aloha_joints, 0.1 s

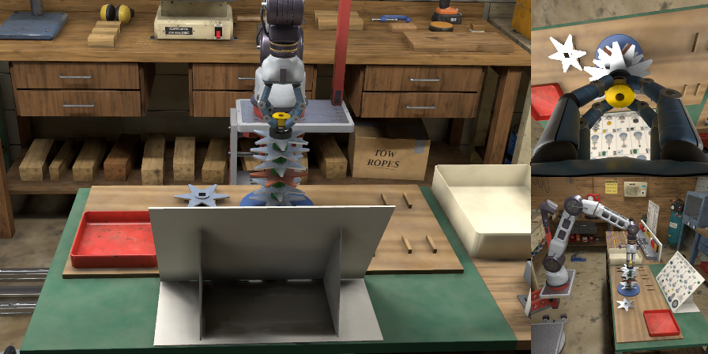R joints 5 20 97 0 63 -91, 810 -48 252, 0 1 -100, 8 100 1, 16, tips 20 -15 146, 18 17 145, -18 16 146, -18 -14 145. Torso joints 422. Base. Camera 2215 -193 844, -88 7 -47, 7 100 3
[0.092, 0.345, 1.691, 0.008, 1.103, -1.584, 0.13, 0.020, -0.015, 0.146, 0.018, 0.017, 0.145, -0.018, 0.016, 0.146, -0.018, -0.014, 0.145, 0.422, 0.000, 0.000, 0.000]

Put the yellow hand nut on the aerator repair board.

[0.092, 0.338, 1.696, 0.005, 1.101, -2.088, 0.01, 0.018, 0.003, 0.137, 0.019, -0.011, 0.132, -0.017, -0.011, 0.132, -0.018, 0.012, 0.132, 0.422, 0.000, 0.000, 0.000]
